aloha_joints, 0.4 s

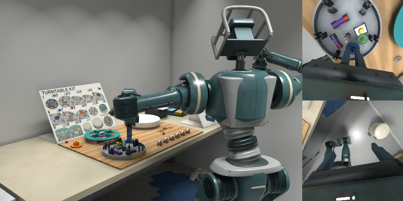R joints 124 74 -93 126 -63 108 -123, 307 -293 263, -1 0 -100, 0 -100 0, 110. L joints 97 116 -102 132 -96 88 -78, 227 451 72, 1 0 -100, 100 -8 0, 15. Torso joints 386. Base. Camera -1096 687 531, 95 -25 -20, -25 -97 1
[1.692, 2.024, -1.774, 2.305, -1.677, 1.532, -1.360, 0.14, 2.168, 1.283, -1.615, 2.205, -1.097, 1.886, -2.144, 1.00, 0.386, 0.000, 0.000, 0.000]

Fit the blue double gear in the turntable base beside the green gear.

[1.684, 2.022, -1.790, 2.299, -1.690, 1.511, -1.361, 0.00, 2.168, 1.283, -1.615, 2.206, -1.096, 1.887, -2.144, 1.00, 0.386, 0.000, 0.000, 0.000]
